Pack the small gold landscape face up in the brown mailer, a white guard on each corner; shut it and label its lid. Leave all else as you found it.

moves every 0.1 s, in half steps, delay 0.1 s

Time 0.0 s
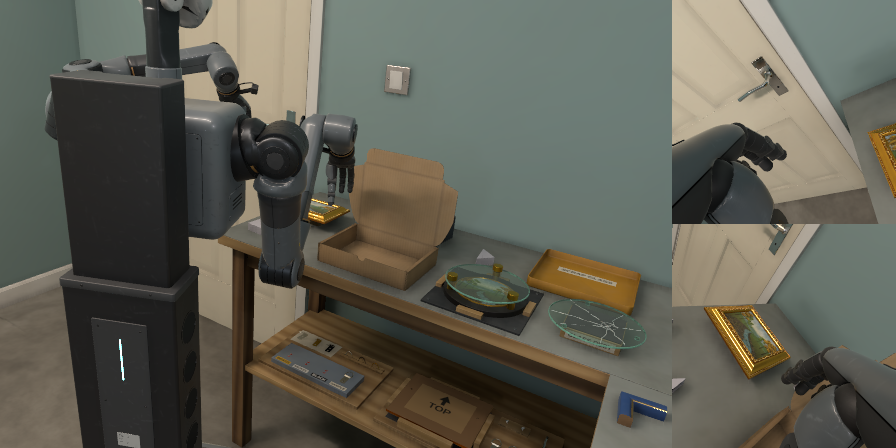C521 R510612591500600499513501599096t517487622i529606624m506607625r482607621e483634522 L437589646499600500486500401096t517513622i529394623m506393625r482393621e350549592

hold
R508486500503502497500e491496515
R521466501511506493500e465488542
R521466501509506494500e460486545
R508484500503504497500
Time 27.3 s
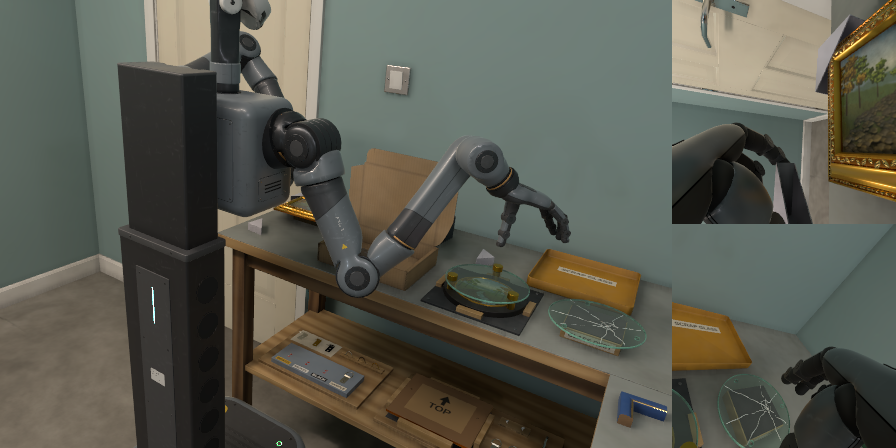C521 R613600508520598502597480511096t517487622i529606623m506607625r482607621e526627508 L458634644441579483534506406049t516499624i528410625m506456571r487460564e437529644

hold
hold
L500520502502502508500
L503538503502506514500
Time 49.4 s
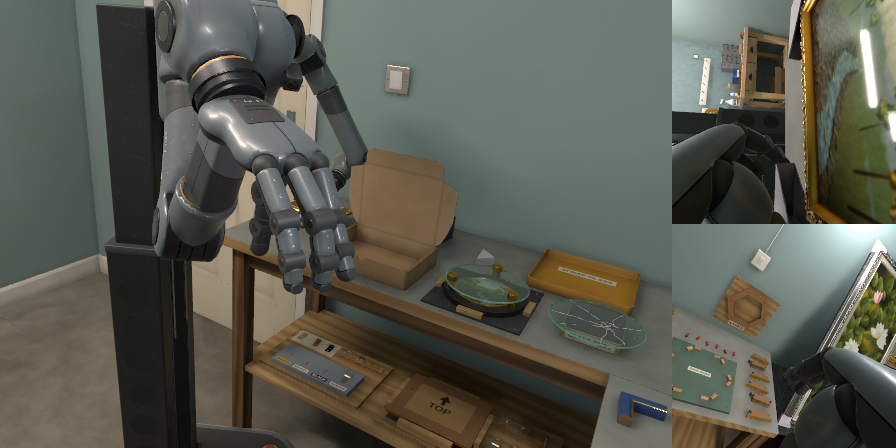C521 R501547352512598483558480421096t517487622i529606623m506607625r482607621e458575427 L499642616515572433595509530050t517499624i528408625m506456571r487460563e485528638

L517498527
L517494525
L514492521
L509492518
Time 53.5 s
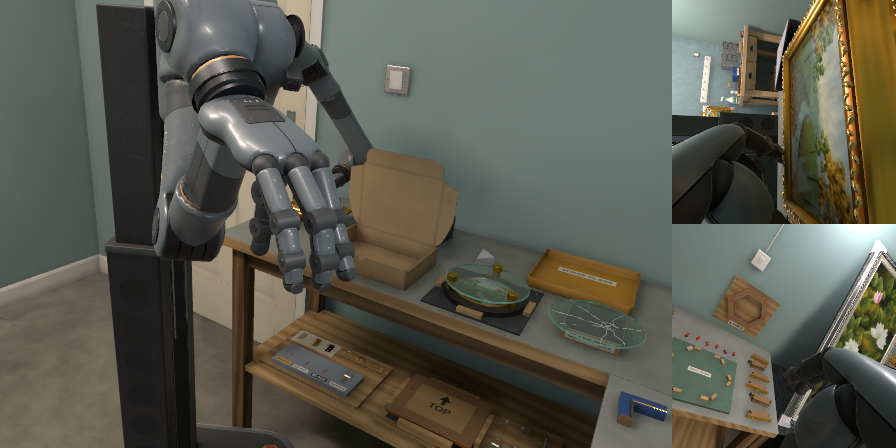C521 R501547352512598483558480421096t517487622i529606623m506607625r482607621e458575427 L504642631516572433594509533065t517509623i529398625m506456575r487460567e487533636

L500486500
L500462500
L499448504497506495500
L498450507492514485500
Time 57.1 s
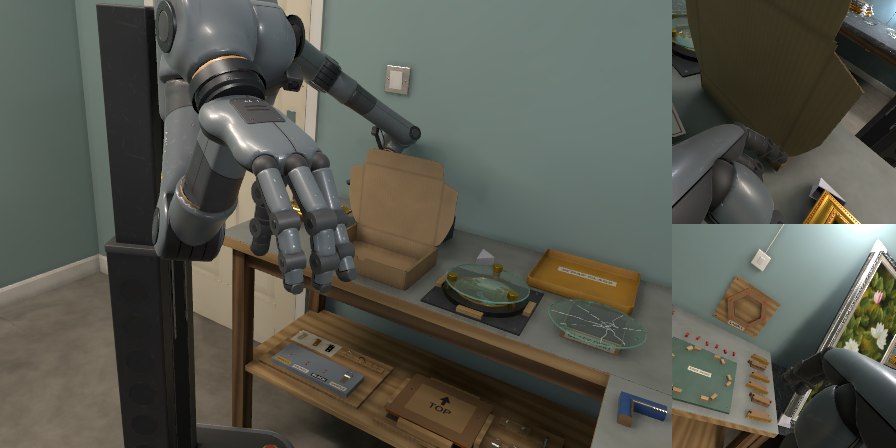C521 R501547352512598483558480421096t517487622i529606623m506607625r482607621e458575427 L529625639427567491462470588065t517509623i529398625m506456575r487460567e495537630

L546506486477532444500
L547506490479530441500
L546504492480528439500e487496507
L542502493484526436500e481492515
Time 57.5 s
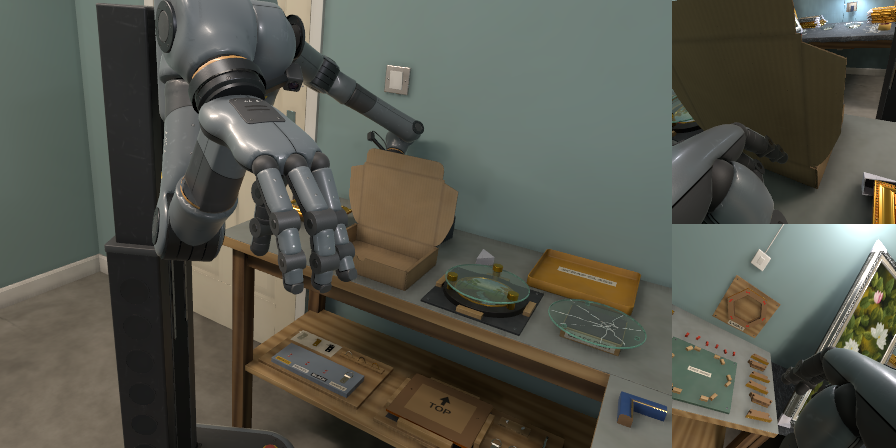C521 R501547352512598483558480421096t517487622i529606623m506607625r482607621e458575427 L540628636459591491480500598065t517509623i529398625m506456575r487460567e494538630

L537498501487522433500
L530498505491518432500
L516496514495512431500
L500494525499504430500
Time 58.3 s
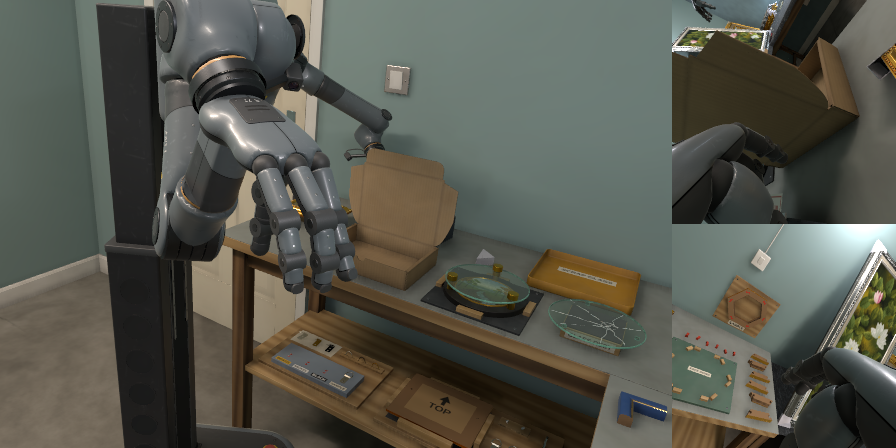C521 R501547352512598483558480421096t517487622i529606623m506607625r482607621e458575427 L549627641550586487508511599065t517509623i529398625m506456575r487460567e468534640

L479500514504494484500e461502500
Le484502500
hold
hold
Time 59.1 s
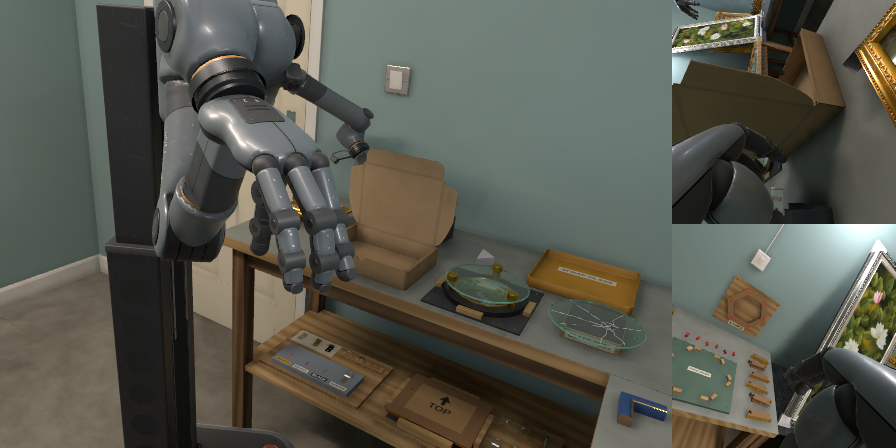C521 R501547352512598483557480421096t517487622i529606623m506607625r482607621e458575427 L545626644561578491505507600065t517509623i529398625m506456575r487460567e459534640

R510504498 B540498448
R513506495 L515504494 B548497438
B552497435
L501498496 B552497437
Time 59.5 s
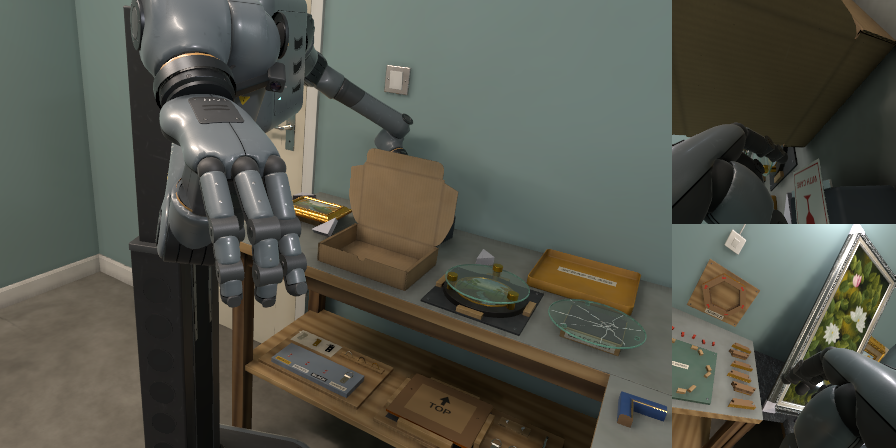C521 R492547344510598482546479414096t517487622i529606623m506607625r482607621e461575424 L577626627560578483519507598065t517509623i529398625m506456575r487460567e492535634

B545498445
B535498457
R494498501 L493498504 B521499474
B508500491
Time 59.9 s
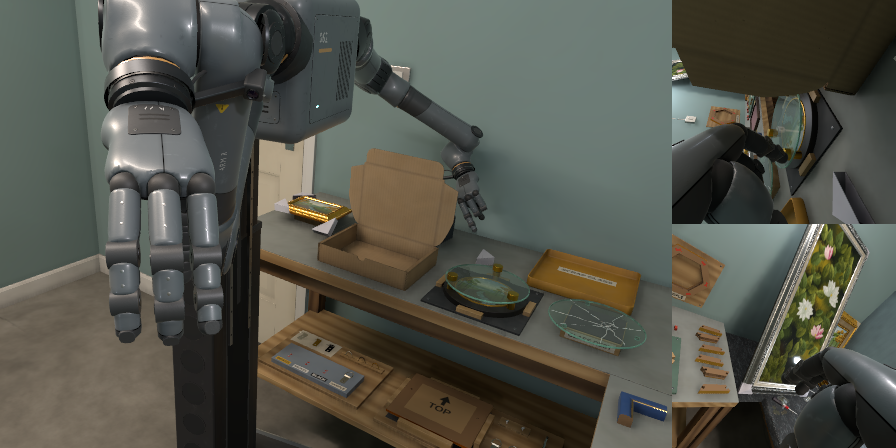C521 R482548334506598481530480407096t517487622i529606623m506607625r482607621e464575419 L615627598555579473536507593065t517509623i529398625m506456575r487460567e532534621

R496496507 L490498509
R494496508
R497498503
hold
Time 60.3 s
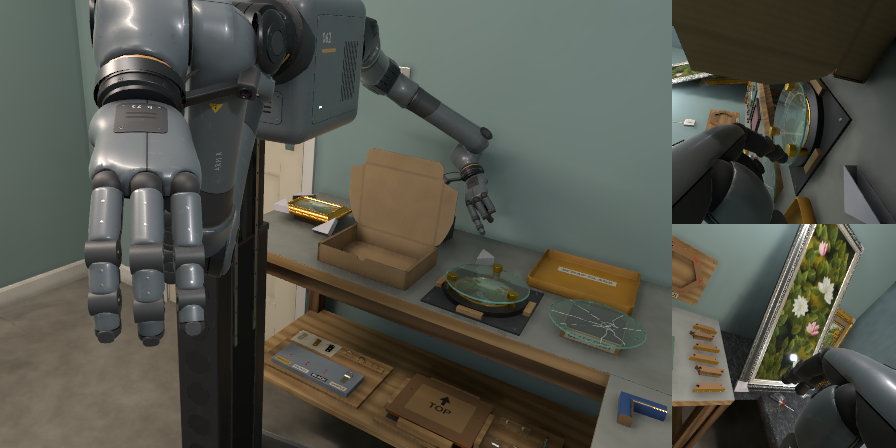C521 R481547334506598480529479406096t517487622i529606623m506607625r482607621e465575418 L617626596555579472537507593065t517509623i529398625m506456575r487460567e535534620

hold
hold
hold
hold
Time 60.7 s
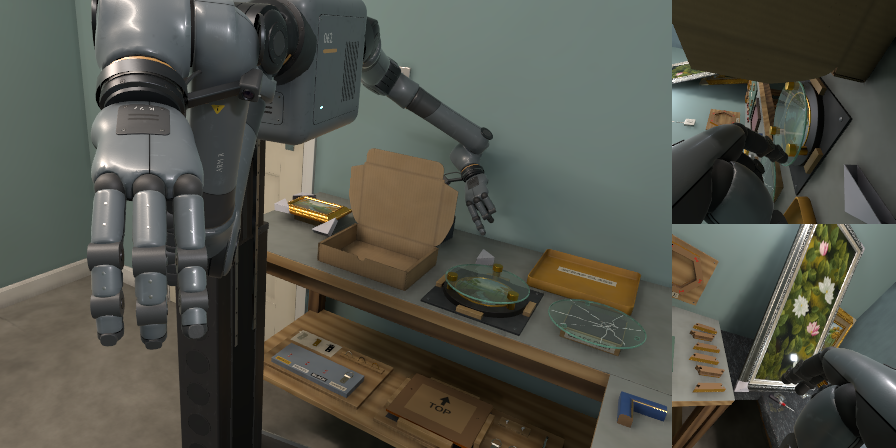C521 R482548333506598481529480406096t517487622i529606623m506607625r482607621e465575418 L617626596555579472537507593065t517509623i529398625m506456575r487460567e535534620

hold
L503514497503500505500
L505528495505500513500e515526486
L507534494506500517500e518530481
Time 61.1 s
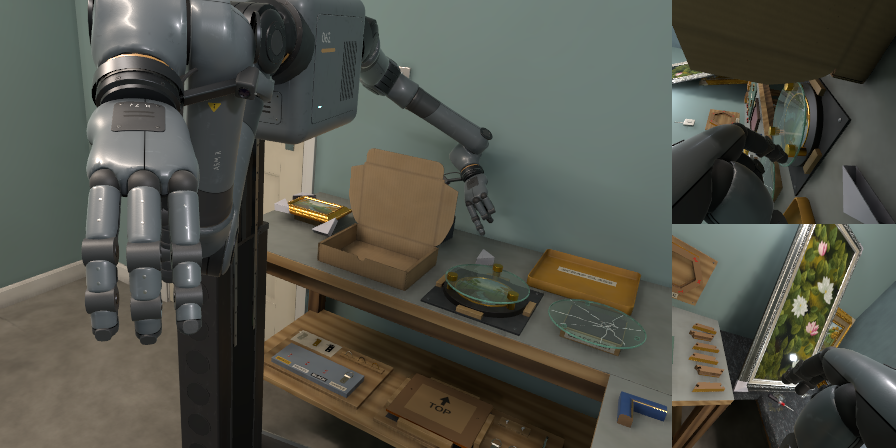C521 R481547334506598480529480406096t517487622i529606623m506607625r482607621e465575418 L617628596554580473537506593065t517509623i529398625m506456575r487460567e536535619

L505538495508500516500
L505538497508502516500
L505536497508502516500
L505532495508500515500
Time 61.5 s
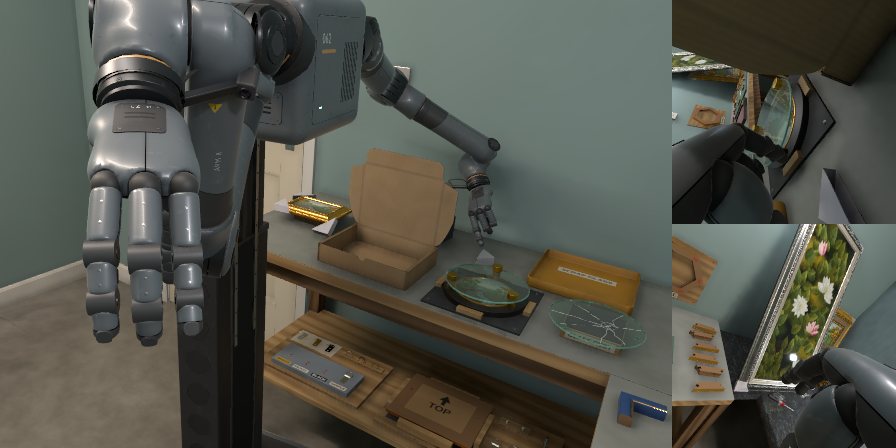C521 R481547333506598480529480406096t517487622i529606623m506607625r482607621e465575418 L618636595543587477537506593065t517509623i529398625m506456575r487460567e541541614

L503528497507500511500
L501516498504500507500
hold
hold
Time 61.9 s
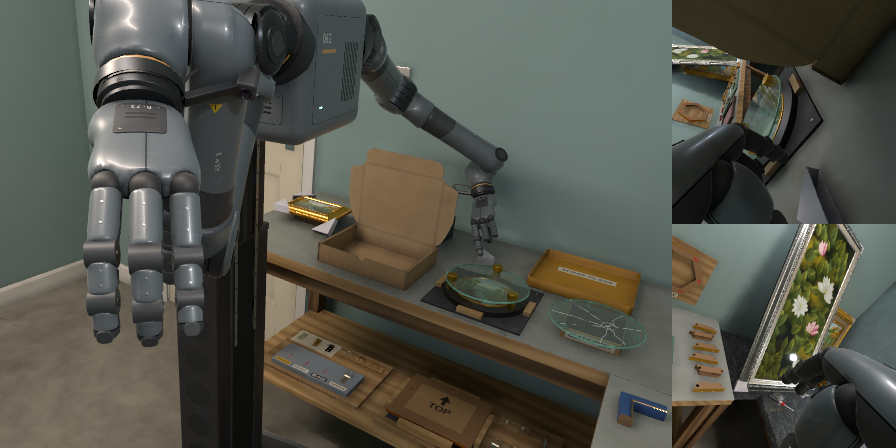C521 R481547333506598480529480406096t517487622i529606623m506607625r482607621e465575418 L619642594536591481537505593065t517509623i529398625m506456575r487460567e546545610

hold
hold
L497520505
L496538507501500498500
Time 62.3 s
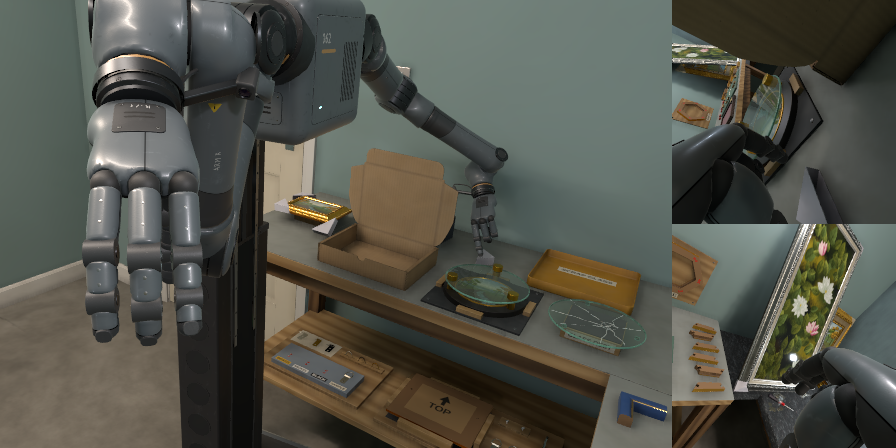C521 R481547333506598480529480406096t517487622i529606623m506607625r482607621e465575418 L619642595536592481537505593065t517509623i529398625m506456575r487460567e546545610

L497542503
L498536500
L500524498
hold
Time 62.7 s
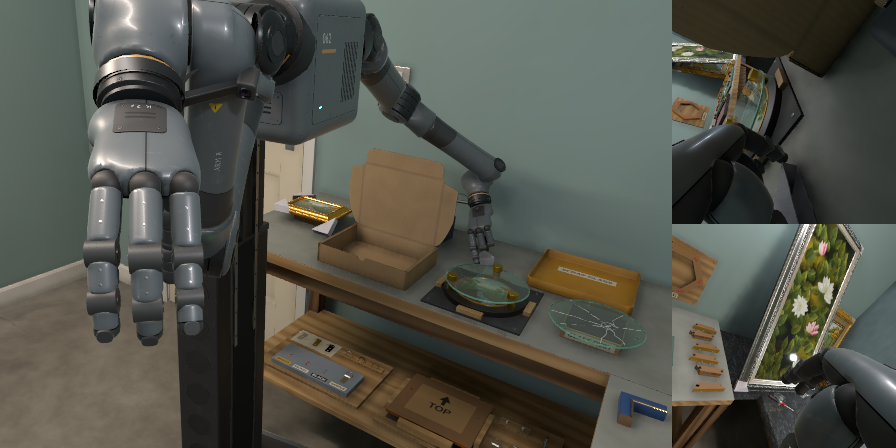C521 R481547333506598480529480406096t517487622i529606623m506607625r482607621e465575418 L618650596537591481537504593065t517509623i529398625m506456575r487460567e549550605

hold
hold
hold
hold
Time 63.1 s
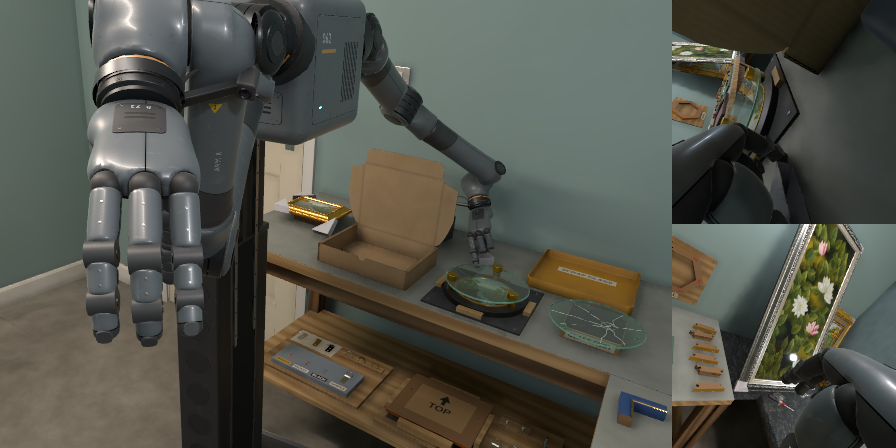C521 R481547333506598480529480406096t517487622i529606623m506607625r482607621e465575418 L618651595537591482537504593065t517509623i529398625m506456575r487460567e549551604

Lt500492500i499506500
Lt500486500i499512500
Lt500487500i499512500
Lt500495500i500505500
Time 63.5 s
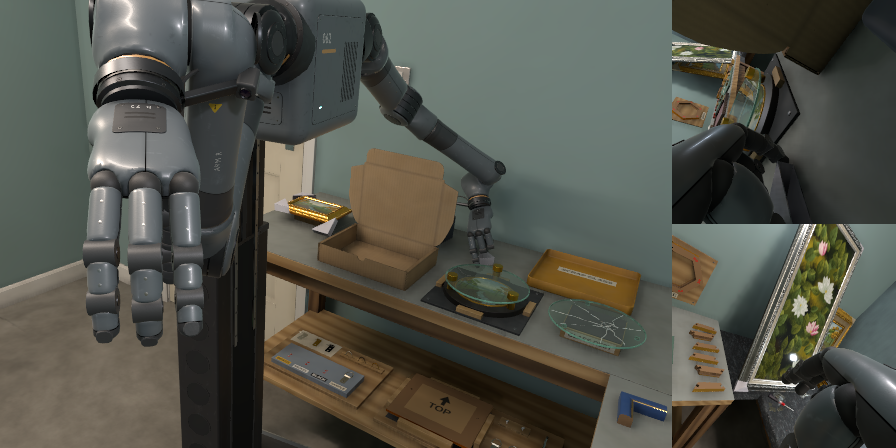C521 R481547333506598480529480406096t517487622i529606623m506607625r482607621e465575418 L618651595537591481537504593051t517499623i528406625m506456575r487460567e549551604

Lt500497501
Li500502501m500500498r500500498
L500502500500502500500t500495500i500504500m500500497
Lr500500497
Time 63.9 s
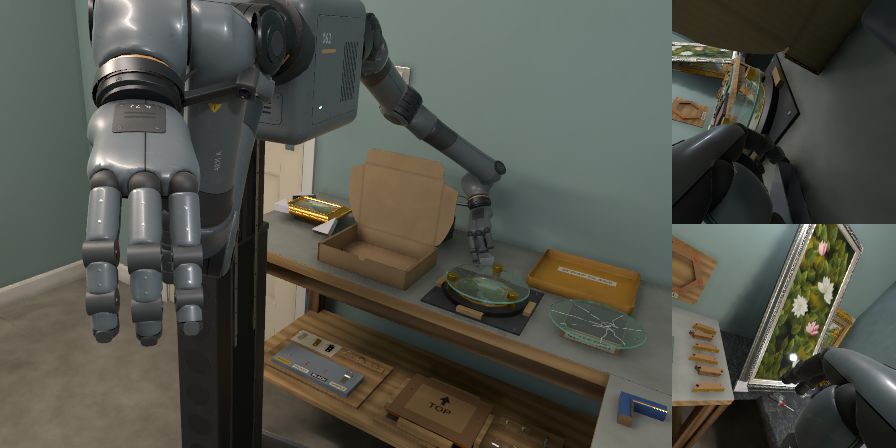C521 R481547333506598480529480406096t517487622i529606623m506607625r482607621e465575418 L618651596537591481537504593049t517497624i528408625m506456574r487460566e549551604

Li500504500m500500498
hold
hold
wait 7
L500478502
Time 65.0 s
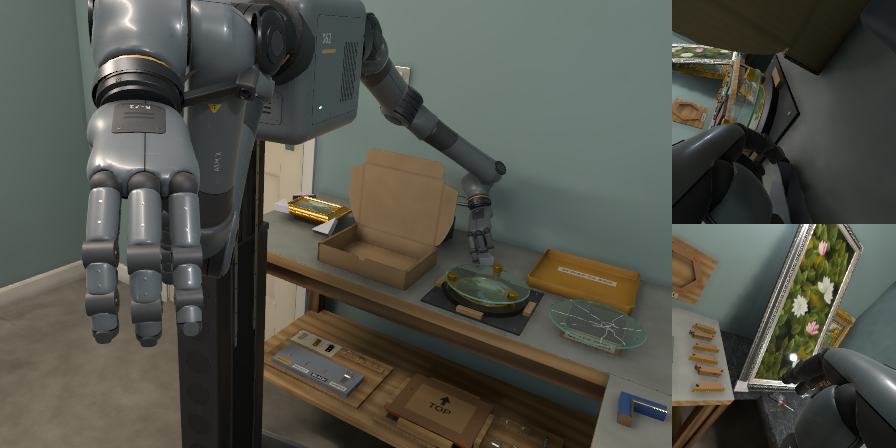C521 R481547333506598480529480406096t517487622i529606623m506607625r482607621e465575418 L618651595536591481537504593046t517495623i528408625m506456571r487460563e550551603

L497456505500498500500e477464541
L486438516496494499500
L468434529493490498500
L451438543491484496500
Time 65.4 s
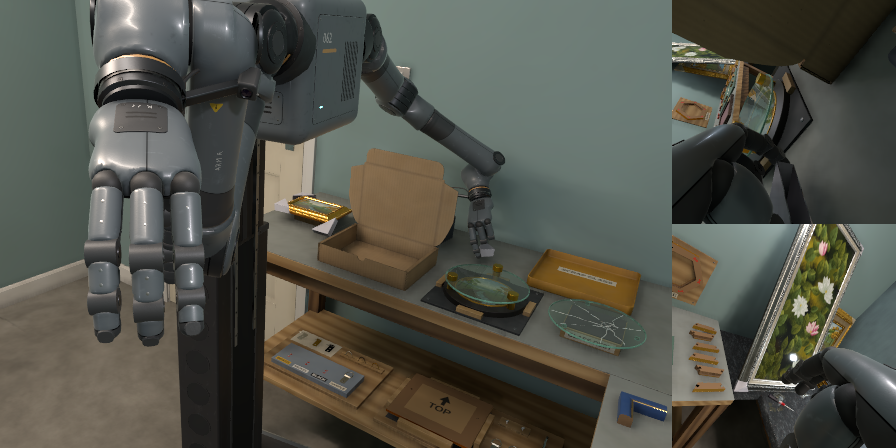C521 R481547333506598480529480406096t517487622i529606623m506607625r482607621e465575418 L617643597537591481535505593046t517495623i528409625m506456571r487460563e545544611

L437446553487480497500
L430458557487480497500e414474534
L427466560489482497500e403494523
L421476564491482496500e406502514
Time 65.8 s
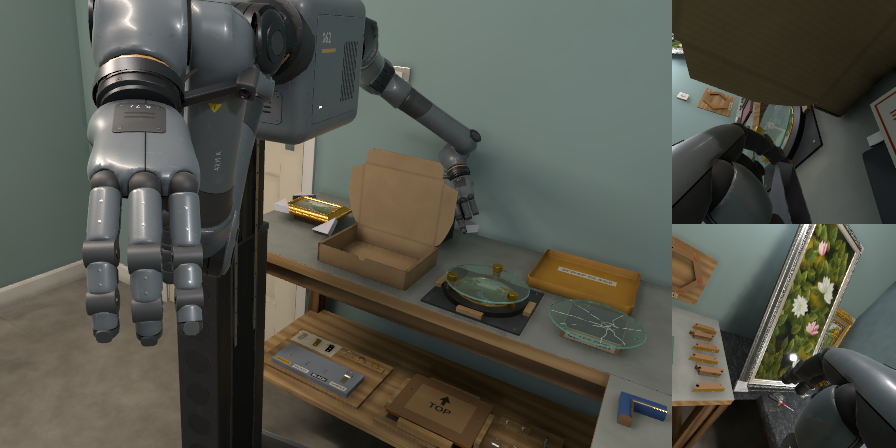C521 R481547333506598480529480406096t517487622i529606623m506607625r482607621e465575418 L604631607541589480522512597046t517495623i528409625m506456571r487460563e528534622

L419482564493480498500e408504505
L417490563496480499500e413500500
L418496560498482499500e422508493
L418500558498482499500e429508489
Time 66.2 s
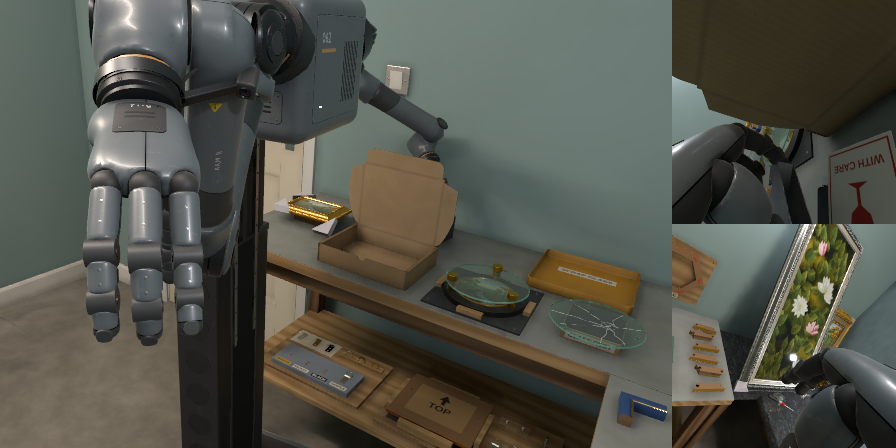C521 R481547333506598480529480406096t517487622i529606623m506607625r482607621e465575418 L587626621545587482509516598046t517495623i528409625m506456571r487460563e508534623

L416504559500482500500e432512484
L417506556502482501500
L417508554502482501500e446508483
L417510554503482503500e451512479
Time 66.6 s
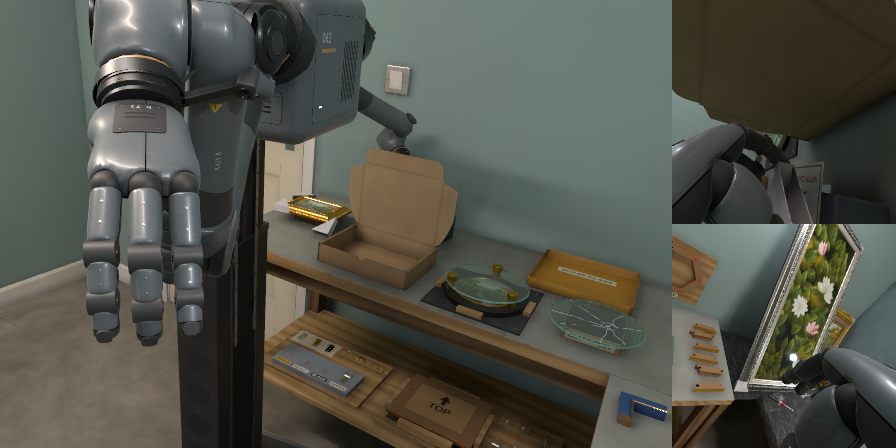C521 R481547333506598480529480406096t517487622i529606623m506607625r482607621e465575418 L569626634548587488495516599046t517495623i528409625m506456571r487460563e493536621

L416514552505482505500
L416516550505482505500e459512477
L418516550508482506500
L417518546508482508500
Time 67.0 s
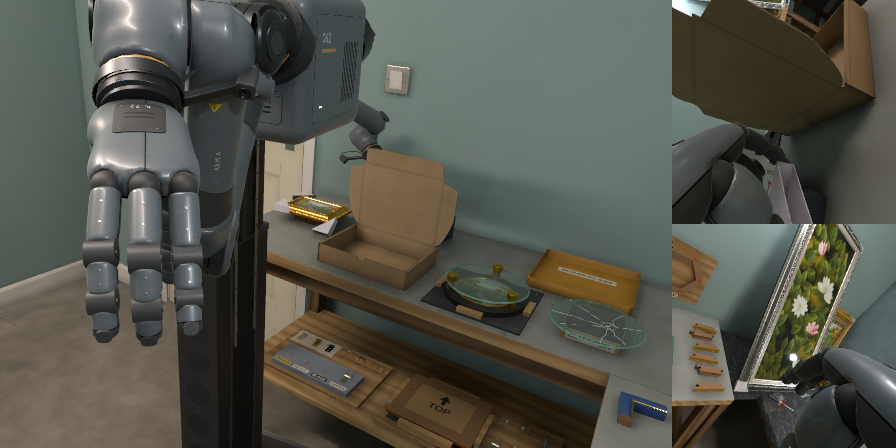C521 R481547333506598480529480406096t517487622i529606623m506607625r482607621e465575418 L551629646546589497482513597046t517495623i528409625m506456571r487460563e483538616

L422518541508482508500
L436516531506484507500
L455512520505488505500e481512484
L480506509e488512486
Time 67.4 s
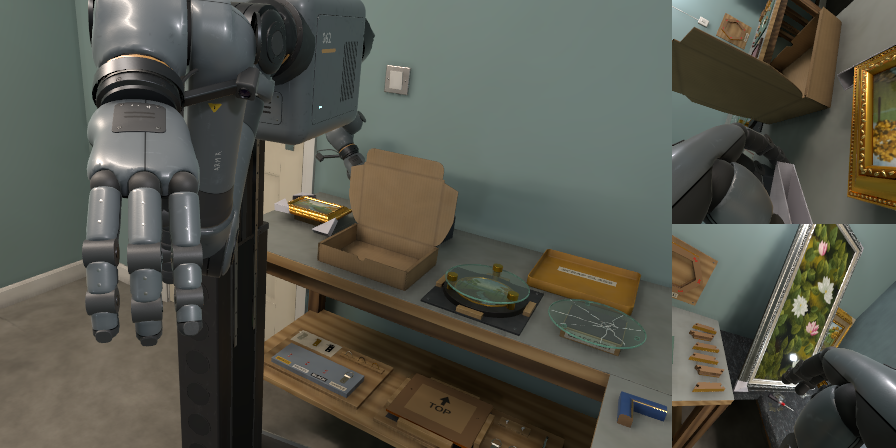C521 R481547333506598480529480406096t517487622i529606623m506607625r482607621e465575418 L534633655541591508468506595046t517495623i528409625m506456571r487460563e478538613

L495502503500498502500
hold
L502500500
L502504500
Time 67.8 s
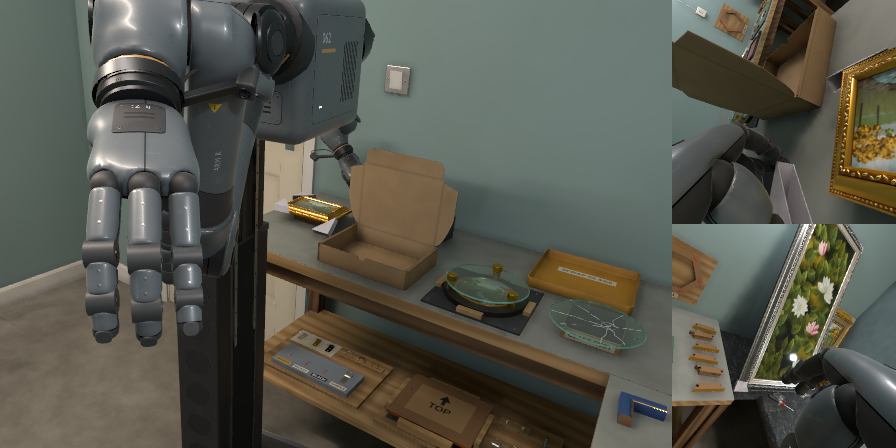C521 R481547333506598480529480406096t517487622i529606623m506607625r482607621e465575418 L531634657539591510466504594046t517495623i528409625m506456571r487460563e476540611

L500522502502500493500
L500542502503500487500
L491546498502500491500
L482540494
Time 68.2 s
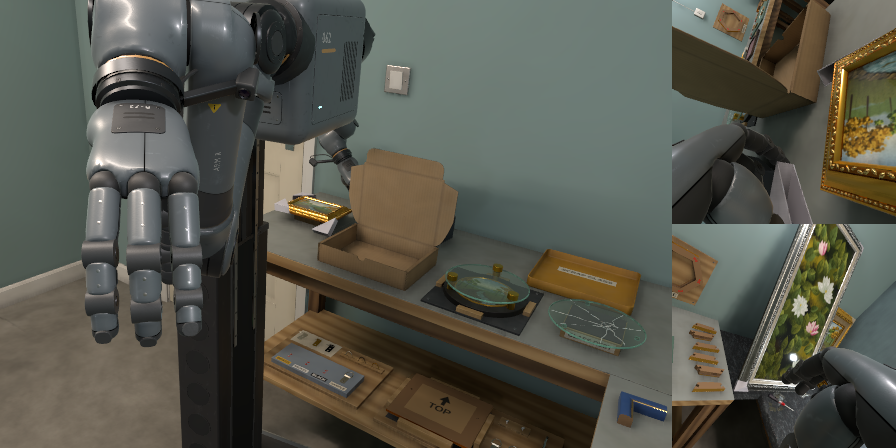C521 R481547333506598481529480406096t517487622i529606623m506607625r482607621e465575418 L531638657544589511466505594046t517495623i528409625m506456571r487460563e479544611

L475520492500500500500
L471500491
L471490493
L474490494
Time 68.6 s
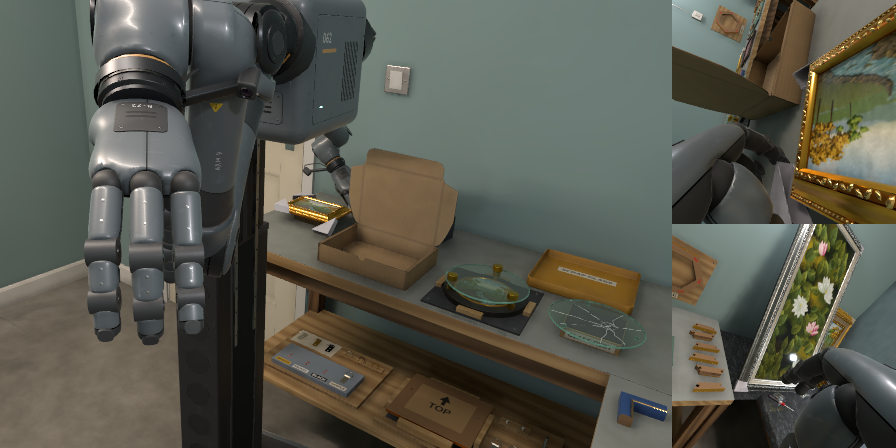C521 R481547334506598480529480406096t517487622i529606623m506607625r482607621e465575418 L527643656545588511466505594046t517495623i528409625m506456571r487460563e479547609

L480492495
L480498495
L483502496
L484502496
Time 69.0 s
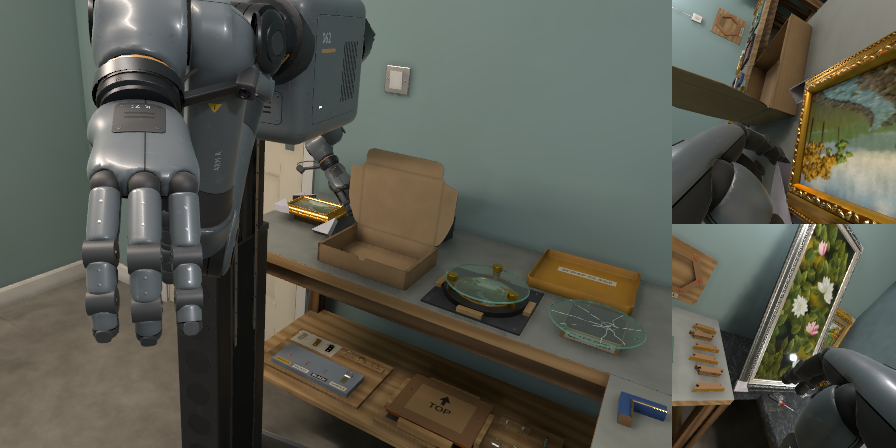C521 R481547333506598480529480406096t517487622i529606623m506607625r482607621e465575418 L522642654545589511466505594046t517495623i528409625m506456571r487460563e475545607

L487502497
L489502497
Lt501498501
hold
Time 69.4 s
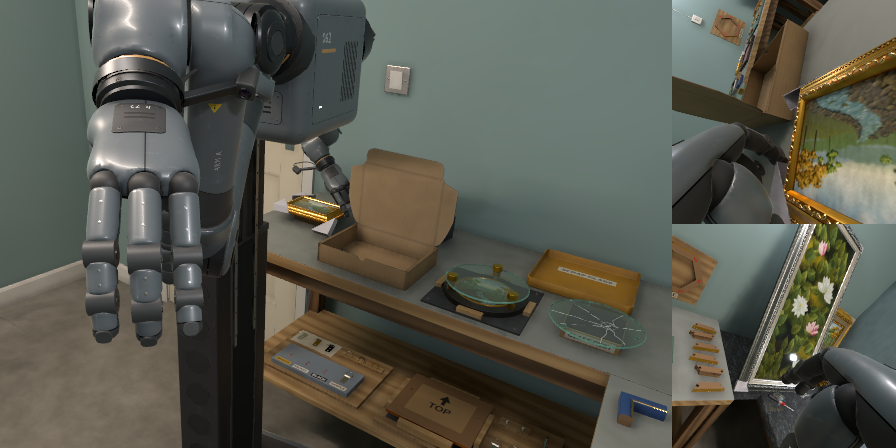C521 R481547333506598480529480406096t517487622i529606623m506607625r482607621e465575418 L519642654545588511466505594046t516495623i528409625m506456571r487460563e474545607

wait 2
L498502500t501498500i500502500
Lt500499500i500501500
Lt500501500i500499500
Lt500502500i500499500
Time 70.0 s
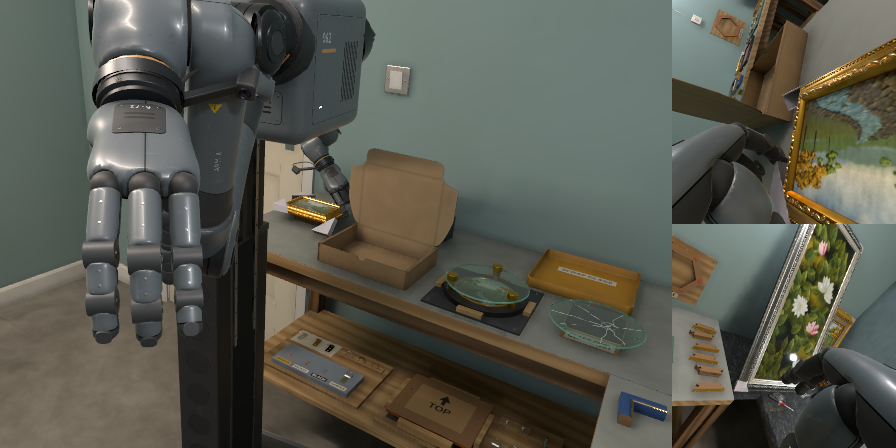C521 R481547333506598480529480406096t517487622i529606623m506607625r482607621e465575418 L519642653545589511466505594047t516496624i528408625m506456571r487460563e474545606

Lt500503500i500498500
Lt500503500i500498500
Lt500506500i500495500m500500501r500500501
Lt501510500i501491500m500500502r500500502
Lt501509499i501493500m500500503
Li500497500r500500502
